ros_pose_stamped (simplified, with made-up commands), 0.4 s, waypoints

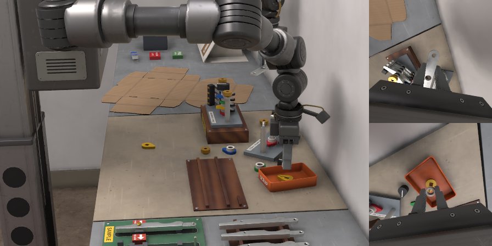R 593 -198 55, 1 0 -100, -17 -98 -1, 22. L 615 231 187, 0 0 -100, 81 -58 0, 23. Base. Camera 264 -1599 730, 5 93 -37, 100 -6 -2
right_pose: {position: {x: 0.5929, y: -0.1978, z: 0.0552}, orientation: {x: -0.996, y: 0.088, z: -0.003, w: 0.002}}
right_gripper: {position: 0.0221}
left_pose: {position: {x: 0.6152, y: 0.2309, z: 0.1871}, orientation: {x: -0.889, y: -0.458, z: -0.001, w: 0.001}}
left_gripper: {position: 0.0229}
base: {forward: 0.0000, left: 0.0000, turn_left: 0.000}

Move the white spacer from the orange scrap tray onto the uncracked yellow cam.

right_pose: {position: {x: 0.4849, y: -0.0815, z: 0.0650}, orientation: {x: -0.996, y: 0.088, z: -0.002, w: 0.002}}
right_gripper: {position: 0.0172}
left_pose: {position: {x: 0.6152, y: 0.2308, z: 0.1874}, orientation: {x: -0.889, y: -0.458, z: 0.000, w: 0.000}}
left_gripper: {position: 0.0131}
